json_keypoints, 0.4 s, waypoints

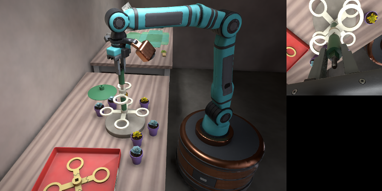R 702 80 330, 0 0 -100, -73 -69 0, 26. Base. Camera 779 913 747, -18 -81 -56, -97 22 -1
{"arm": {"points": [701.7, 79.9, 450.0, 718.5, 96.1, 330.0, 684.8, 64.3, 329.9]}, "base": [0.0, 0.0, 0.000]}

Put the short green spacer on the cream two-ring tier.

{"arm": {"points": [701.7, 79.6, 416.8, 716.4, 94.0, 296.9, 687.0, 66.2, 296.8]}, "base": [0.0, -0.1, 0.000]}
